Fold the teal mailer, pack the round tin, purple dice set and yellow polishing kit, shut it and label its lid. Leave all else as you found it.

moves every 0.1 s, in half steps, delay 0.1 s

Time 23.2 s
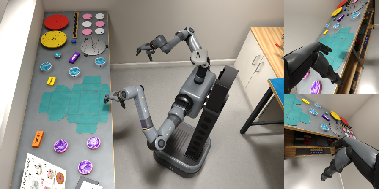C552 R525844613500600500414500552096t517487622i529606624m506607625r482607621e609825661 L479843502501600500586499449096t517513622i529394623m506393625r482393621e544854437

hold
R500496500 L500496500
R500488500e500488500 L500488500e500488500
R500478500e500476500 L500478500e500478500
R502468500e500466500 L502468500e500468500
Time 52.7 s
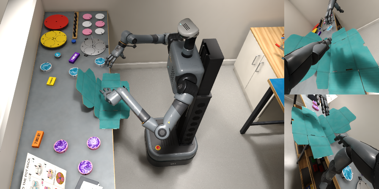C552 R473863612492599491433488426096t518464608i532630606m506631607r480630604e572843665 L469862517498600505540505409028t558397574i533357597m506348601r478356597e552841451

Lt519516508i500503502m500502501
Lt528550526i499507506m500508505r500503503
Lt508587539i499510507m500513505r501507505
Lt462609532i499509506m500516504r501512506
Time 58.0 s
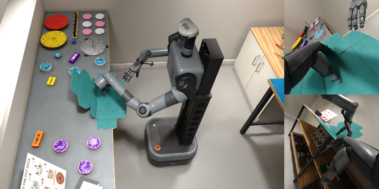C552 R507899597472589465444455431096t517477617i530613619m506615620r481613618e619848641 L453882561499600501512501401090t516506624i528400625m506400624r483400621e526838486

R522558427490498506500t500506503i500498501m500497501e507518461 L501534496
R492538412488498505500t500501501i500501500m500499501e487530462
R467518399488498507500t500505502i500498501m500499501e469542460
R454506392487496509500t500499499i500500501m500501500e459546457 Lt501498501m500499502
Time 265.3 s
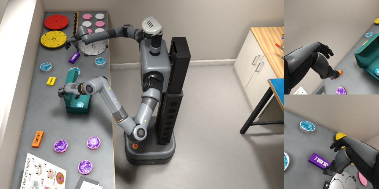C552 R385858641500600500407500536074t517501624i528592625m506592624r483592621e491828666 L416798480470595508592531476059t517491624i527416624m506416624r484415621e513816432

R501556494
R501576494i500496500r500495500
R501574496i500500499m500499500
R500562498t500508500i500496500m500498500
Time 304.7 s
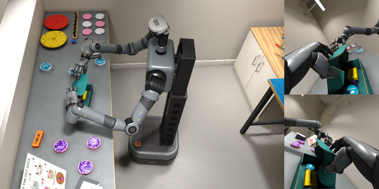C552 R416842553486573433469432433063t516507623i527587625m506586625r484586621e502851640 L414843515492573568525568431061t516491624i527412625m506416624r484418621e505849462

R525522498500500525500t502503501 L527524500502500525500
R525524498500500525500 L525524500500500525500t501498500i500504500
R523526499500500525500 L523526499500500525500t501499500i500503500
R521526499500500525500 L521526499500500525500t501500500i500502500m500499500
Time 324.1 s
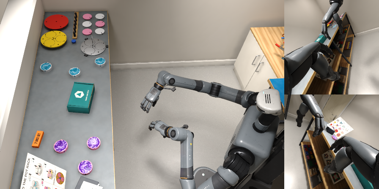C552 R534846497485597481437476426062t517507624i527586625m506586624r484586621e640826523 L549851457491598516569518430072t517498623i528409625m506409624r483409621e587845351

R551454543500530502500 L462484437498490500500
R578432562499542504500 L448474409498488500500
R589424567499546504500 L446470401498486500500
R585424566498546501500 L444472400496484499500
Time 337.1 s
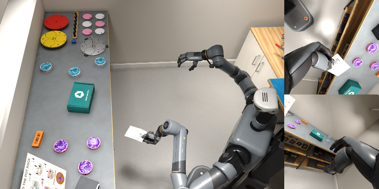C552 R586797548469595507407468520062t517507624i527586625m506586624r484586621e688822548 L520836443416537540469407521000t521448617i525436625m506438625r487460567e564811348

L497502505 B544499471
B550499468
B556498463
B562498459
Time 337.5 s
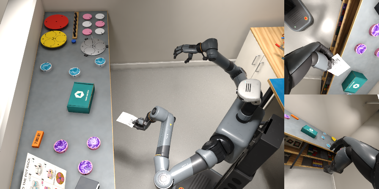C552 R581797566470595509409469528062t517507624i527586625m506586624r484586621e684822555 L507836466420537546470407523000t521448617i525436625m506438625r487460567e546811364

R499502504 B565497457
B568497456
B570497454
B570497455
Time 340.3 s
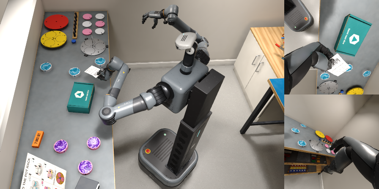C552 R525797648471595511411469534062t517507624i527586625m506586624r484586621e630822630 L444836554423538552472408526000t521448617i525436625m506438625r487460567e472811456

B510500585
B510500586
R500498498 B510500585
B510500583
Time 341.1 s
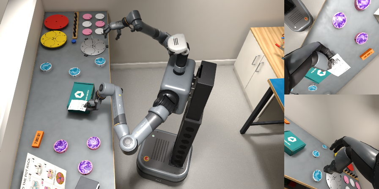C552 R462797607469595497405469490062t517507624i527586625m506586624r484586621e563822638 L432836486408538512463408510000t521448617i525436625m506438625r487460567e503811411

B507500556
B506500548
R501500502 B505500538
L501498502 B504500529
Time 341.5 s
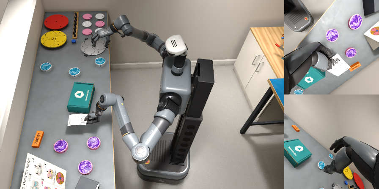C552 R445797585470595492408469474062t517507624i527586625m506586624r484586621e536822633 L436836461408538496462408504000t521448617i525436625m506438625r487460567e521811398

B503499519
B502499509
R501500502 L499500504
hold
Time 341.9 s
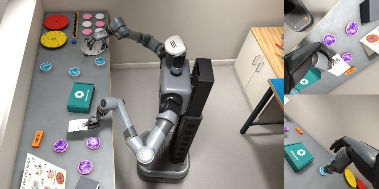C552 R442797580470595491410469471062t517507624i527586625m506586624r484586621e531822631 L438836456408538492462408502000t521448617i525436625m506438625r487460567e524811396

R501500502
hold
hold
B500500500
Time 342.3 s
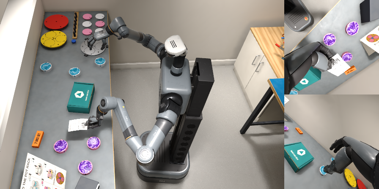C552 R442797581470595491409469471062t517507624i527586625m506586624r484586621e531822631 L438836457408538492462408502000t521448617i525436625m506438625r487460567e524811396

Rt506503501i500504500m500501501
Rt534521498i502519497m500513502r500505500
Rt553545485i504535489m500532499r498517499
Rt547566466i505543479m500551487r496539491
Rt512572455i504535477m500549477r496544483
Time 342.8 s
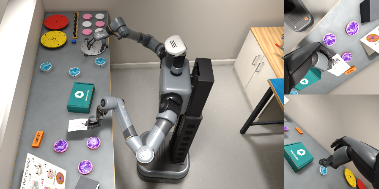C552 R442797581470595491409469471061t552527622i529606621m506602626r483593621e531822631 L438836457408538492462408502000t521448617i525436625m506438625r487460567e524811396

Rt488553465i502519485m500527484r496535479
Rt484527483i501508492m500510491r498515489
Rt492508495i500504496m500506494r499509491
Rt494504498
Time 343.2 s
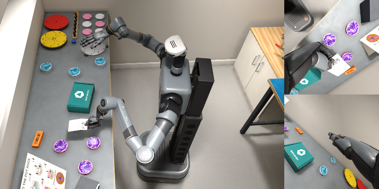C552 R442797581470595491409469471029t564599576i533640599m506648607r479639602e531822631 L438836457408538492462408502000t521448617i525436625m506438625r487460567e524811396

R487526495500490500500 L496504524500502498500
R468568488500474500500 L494510560499504496500
R452598484500464500500 L490516586499504494500
R446604485498462500500 L486518591499504494500
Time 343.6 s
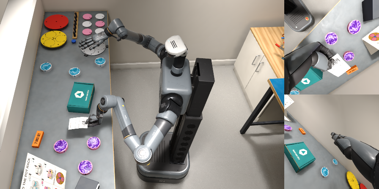C552 R438807578472595487414469459029t559603574i533643597m506652602r478644597e532828629 L437837465408540494460408503000t521448617i525436625m506438625r487460567e515815403

R448604484498462501500 L489516590499504494500
R453602481500462502500 L491514588499504494500
R453600481500462502500 L491516588499506494500
R451600482500462502500 L491516588499506494500
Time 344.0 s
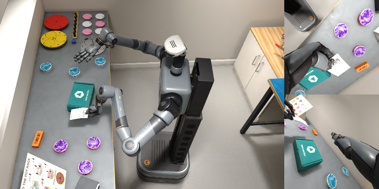C552 R428827575476595480427469439028t559603574i533643597m506653602r478644597e530833625 L435841482410544496456410505000t521448617i525436625m506438625r487460567e505818413

R449600482500462502500 L489516590499506494500
R449602482500462502500 L489516590499506494500
R449600480500462502500 L491516588499504494500
R451598480500462502500 L492516586499504494500e471506579
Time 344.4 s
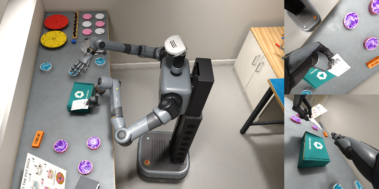C552 R418849571483595473448468421028t559603574i533643597m506653602r478644597e521835616 L433845502412548499452413508000t521448617i525436625m506438625r487460567e494820429

R464574485500472500500 L491516588499506494500
R483534494 L491516590499506494500
L493514591499506494500
R503498505 L495512589501506494500
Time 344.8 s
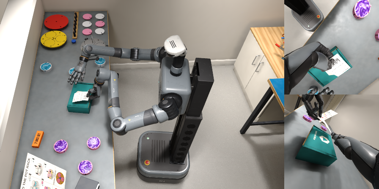C552 R410865567489595469465467412028t559603574i533643597m506653602r478644597e509833606 L430849524415553501448415511000t521448617i525436625m506438625r487460567e488819452

L497510565501504496500
L497506528
hold
hold
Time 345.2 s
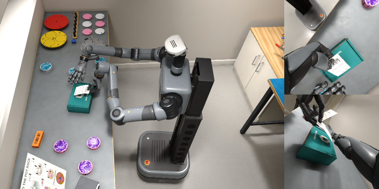C552 R410864568488595470464467413028t559603574i533643597m506653602r478644597e510833606 L429851536416555503446417512000t521448617i525436625m506438625r487460567e487818460

hold
hold
R511500478 L492510498
R523498454 L482522496500500502500
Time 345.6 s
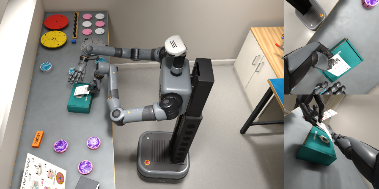C552 R410864568488595470464468412028t559603574i533643597m506653602r478644597e510833606 L430851535416555503446417512000t521448617i525436625m506438625r487460567e487818460

R528498445 L483526494
R527500449 L487524495501500502500
R522520466 L490520498
R516538485 L492516498
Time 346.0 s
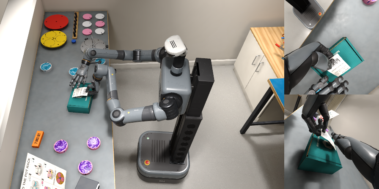C552 R416864557488595470464468412028t559603574i533643597m506653602r478644597e514838607 L426856534416554503447416512000t521448617i525436625m506438625r487460567e487819459

R511542496 L494510501
R507538498 L495506503
R507534498 L496502501
R505530497 L494500499
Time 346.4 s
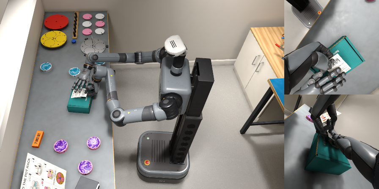C552 R418873555488595470464468413028t559603574i533643597m506653602r478644597e517841606 L424858534415553503447416512000t521448617i525436625m506438625r487460567e487820460

R504530499 L496500499
R504530499i500499500
R504530499
R502532499
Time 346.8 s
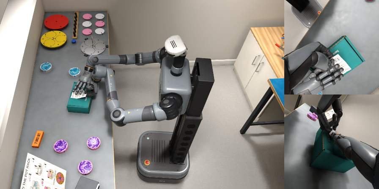C552 R419878555488594469464466413030t558603574i534646593m506653602r478644597e518843605 L424859534416553503447416512000t521448617i525435625m506436625r487460567e487820460

R502528499i500497504
Ri499495506 Lt500497498m500502499
R503522497508498500500i499494508 Lt501496498
Ri499493510
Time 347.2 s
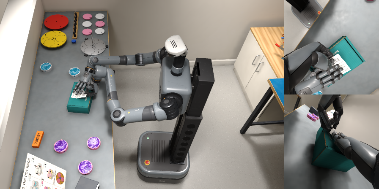C552 R419880555487593466464464414031t557604574i534649588m506654600r478645596e518844604 L424859534416553503447416512000t521447617i525435625m506436625r487460567e487820460

Ri499492511 Lt501496498
Ri499491512m500499502r500499502 Lm500502500
Rt502499500i499491512 Lt498510505i500501500m500501500
Ri499490513m500498502 Lt499507502i500501500m500501500
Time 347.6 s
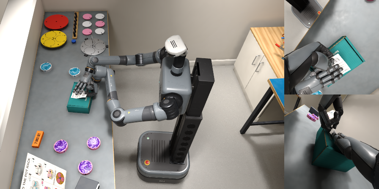C552 R419880555487593465464463414031t557604574i534649588m506654600r478645596e518844604 L424859534416553503447416512000t521446616i525434625m506435625r487460567e487820460

Rt503499500i499489514m500497503 Lt498508503m500501500
Rt502500500m500498502r500499501 Lt499506501i500501499
Ri498488515r500499501 Lt499506501m500501499
Rt503499500i498487516r500499500 Lt499506501i500501500
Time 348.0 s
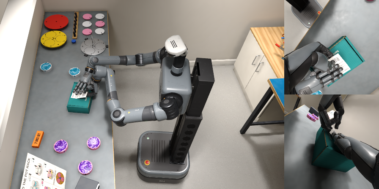C552 R419880555486593465464463414031t557604574i534648589m506653601r478645597e518844604 L424859534415553503447416512005t520455620i525433625m506434626r487460567e487820460

Ri498485517r500500499 Lt499506501i500502500
Rt503499500i498484518r500499501 Lt499506501
Rt504499500i498483517r500498502 Lt499506500
Ri498483517 Lt499506500
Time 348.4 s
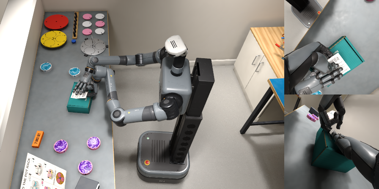C552 R419879555487593465465462414030t558603574i534646592m506653602r478645596e518844604 L424859534415553503447416512015t518463621i526431626m506433626r487460567e487820460

R504522501m500499501 Lt499507501i499504499
Rt501499500i498481517r500498503 Lt499508501
Rt502499500r500497503 Lt499508501i499505499
Ri498481517r500498503
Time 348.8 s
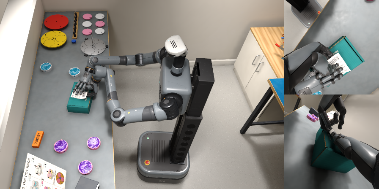C552 R419879554487593465465462414029t559603574i534644594m506652602r478645596e518844604 L424859534415553503447416512022t517470622i526430626m506433625r487460567e487820460

R503526503t499501501m500501499 Lt499503500m500501500
R503532503i498482516 Li499506499
R503536503t500500501 L499496504
R503538505t502499501r500498501 L499488504
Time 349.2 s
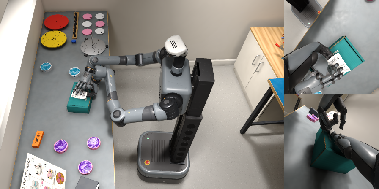C552 R419879554486592464465462414028t559603574i533643596m506653602r478645597e518844604 L424859534415553503447416512028t516475622i526429626m506433626r487460567e487820460

L501480504
Ri498481517r500498502 L503472505m500503499
R505534503 L506464501i499507498m500505498
Rt501500500r500498503 L515462499i499503499m500507498
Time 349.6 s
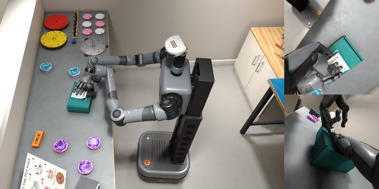C552 R419880554486592463466461414030t561602574i533644595m506654601r478645595e519845604 L424856534415553504447416512030t516475622i525431626m506428627r487460567e487818460

Rt499501500i497480518r500497504 L523460499m500510497
Ri497479519 L536464494
Rt497501500 L549470485500500500500i499500500
Rm500498502 L554474462i499503499m500504499
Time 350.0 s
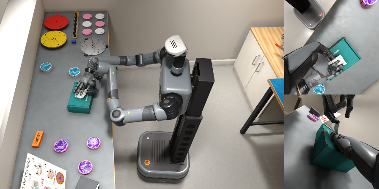C552 R419880554486592464466462414029t560602574i533642597m506654600r478645596e519845604 L429849534415553504448416512027t516475622i525431626m506432626r487460567e487817458

L552476447t500501501m500501500e503488437
L528492461t500503501m500498501e501482453
Rm500498503 L505502487t499504501
Ri498483514
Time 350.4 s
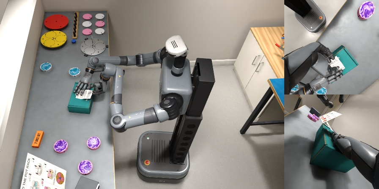C552 R419880554485592465466462414028t558603574i533641598m506654600r478644597e519845604 L440843525415552505449415512026t516477623i525434625m506435625r487460567e487816447

L494506501t499503501
Ri498484514m500497503
hold
Ri498485513m500497502 L494504501
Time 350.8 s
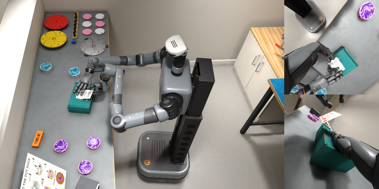C552 R419880554485592465466462414028t558603574i533641598m506654601r478644597e519845604 L440844525415553504448415512030t515481624i525434625m506434626r487460567e487816447

L490506500
Ri498485513r500497502
Rm500498502
Ri498486513m500499502 L496502499
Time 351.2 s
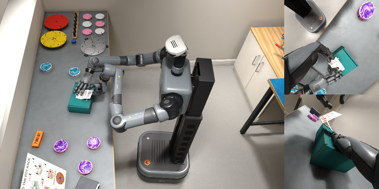C552 R419880554485592465466462414028t558603574i533641598m506653600r478644597e519845604 L439844525415553504448416512031t515481624i525434625m506434626r487460567e487816447

Ri498486512
Rm500498503r500499502 L495506503
Ri498486512m500496504r500499502 L499526512500508500500
Rr500498503 L502546519500516500500
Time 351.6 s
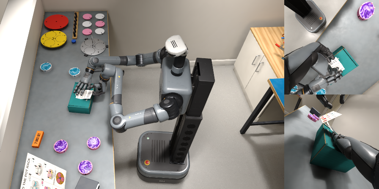C552 R419881554485592465466462414029t558603574i533642597m506654600r478645596e519845604 L439844525415553504448416512031t515481624i525434625m506434626r487460567e487816447

Rm500496505r501497504 L499552520500518500500
Rm500496505 L493548519500514500500
L487540513500508498500
Ri498487512m500496505r501497503 L480530507
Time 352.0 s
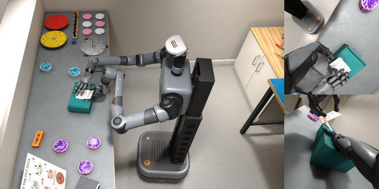C552 R419880554485592465466462414028t558603574i533642597m506654600r478645597e519845604 L440854530416553513450415518031t515481624i525434625m506434626r487460567e488819447

L476520505500502500500
L474514504
Ri498487512 L474510504
Ri498488512 L476510505
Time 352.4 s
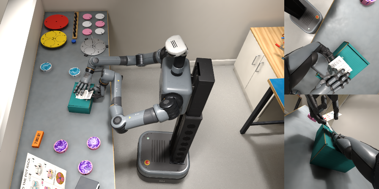C552 R419880554485592465466462414028t558603574i533642597m506654601r478644597e519845604 L436859531416553515450415519031t515481624i525434625m506434626r487460567e488820449

hold
Rr501496504
Ri498488511
Ri498489511 L494502499
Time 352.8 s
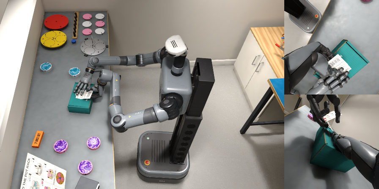C552 R419880554485592465466462414029t558603574i533642597m506654600r478644596e519845604 L433859532416553515450415519031t515481624i525434625m506434626r487460567e488820450

Rr501496505 Lt501493500
Rr501497504
Ri498488511r501496505 Lt502489498
Lt502489498
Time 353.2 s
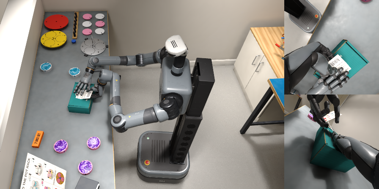C552 R419880554485592465466462414029t558603574i533642597m506654601r478644597e519845604 L433859532416553515450415519026t516476624i525434625m506434626r487460567e488820450

Lt502489498
Ri498489510 L496504501t502490497
Ri499490509m500495504 Lt502490497
Lt502491497
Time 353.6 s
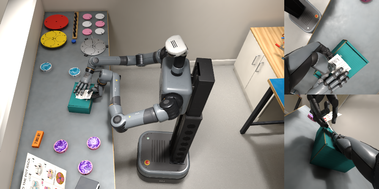C552 R419880554485592465466462414028t558603574i533642597m506654601r478644597e519845604 L433859531416553515450415519013t518463621i525434625m506434626r487460567e488820450

Rm500494505 Lt501493498
Rm500495505 Lt501494499
Rm500496505 Lt501494499
Rm500496504r501496504 Lt501494498
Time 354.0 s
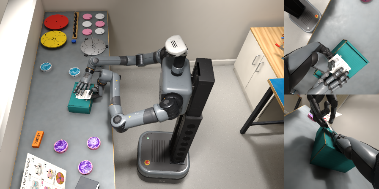C552 R419880554485592465466462414028t558603574i533642597m506653600r478644597e519845604 L433859532416553515450415519003t520454618i525434625m506434626r487460567e488820450

Rm500496505 Lt502493498
Rm500495506 Lt502494497
Rm500495505 Lt501494498
Rm500493507 L498502501t501495498i500502500
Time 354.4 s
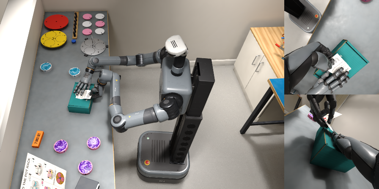C552 R419881554485592465466462414028t558603574i533642597m506654600r478644597e519845604 L433860532416553515450415519000t521447617i525433625m506434626r487460567e488820450

Ri499490510 Li500503499
Rm500493508 Lm500501499
Ri499491509r501496505 Lt500497499i500504499m500502499
Lm500503499
